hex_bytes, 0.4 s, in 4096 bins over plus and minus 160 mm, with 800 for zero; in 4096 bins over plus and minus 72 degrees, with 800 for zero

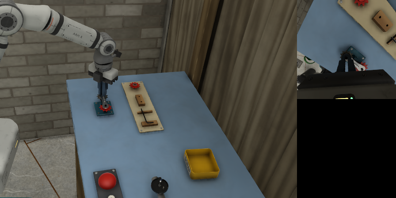R -98 848 1107, 0 100 1, 87 1 -49, 7. Camera 910, 7 61 79, 99 -11 0

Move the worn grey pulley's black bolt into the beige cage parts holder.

7FC7FE8038017FF74FFF3
